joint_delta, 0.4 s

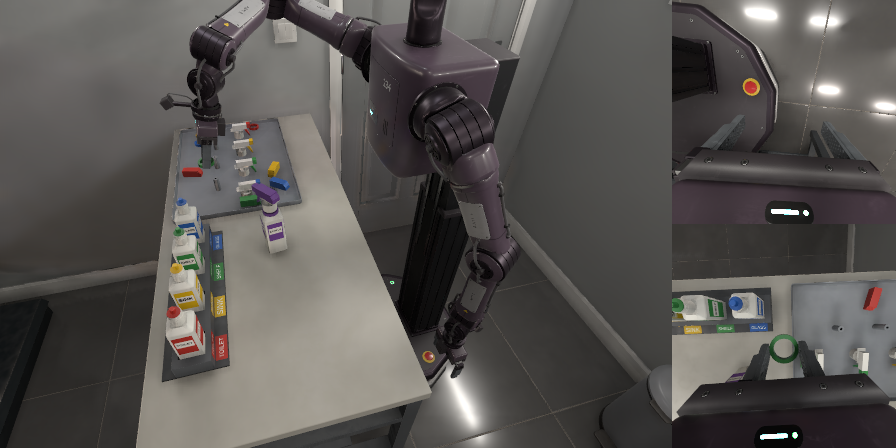R joints 118 32 -115 96 -71 10 -28, 558 -145 1078, 24 1 -97, 2 -100 0, 41. L joints -22 21 -58 35 8 -6 59, -58 280 445, -1 0 -100, 0 100 0, 110. Torso joints 779. Base. Camera 453 742 1625, -20 -70 -69, -96 27 0

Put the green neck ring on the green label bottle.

R456292524287506549453490 L500500500500501500500500 B500500500
